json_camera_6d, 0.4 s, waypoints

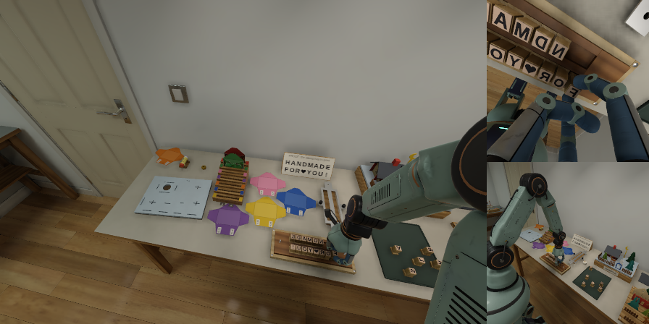R 311 315 643, -2 75 67, 98 15 -14, 26, tips 0 29 102, 15 8 147, -15 9 147. Base. Head 11 44. Camera 737, 0 -71 -70
{"arm": {"position": [0.311, 0.315, 0.643], "rotation": [0.202, -0.649, 0.733, 0.979, 0.149, -0.138], "gripper": 0.026, "thumb": [0.000, 0.029, 0.102], "index": [0.015, 0.008, 0.147], "middle": [-0.015, 0.009, 0.147]}, "base": [0.000, 0.000, 0.000], "head": [0.191, 0.776]}

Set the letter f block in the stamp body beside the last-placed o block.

{"arm": {"position": [0.311, 0.320, 0.649], "rotation": [0.202, -0.650, 0.733, 0.979, 0.149, -0.137], "gripper": 0.011, "thumb": [0.000, 0.029, 0.102], "index": [0.008, 0.007, 0.144], "middle": [-0.007, 0.008, 0.144]}, "base": [0.000, 0.000, 0.000], "head": [0.191, 0.776]}
